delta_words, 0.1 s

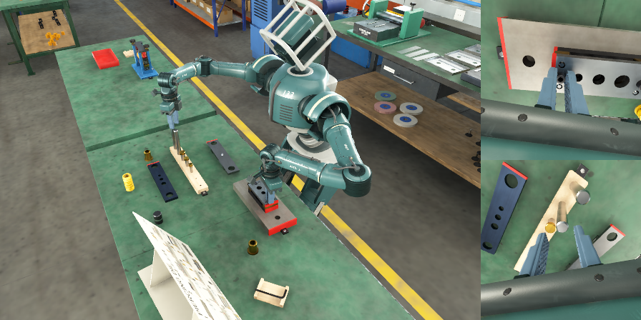R -329 876 1435, 0 100 0, 30 0 95, 36. L 73 983 1045, 0 100 -1, -34 0 94, 12. Base. Camera 1067, -2 61 80, 100 4 0

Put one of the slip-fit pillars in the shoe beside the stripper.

R right 1 down 5 L right 0 close 12 B500500500
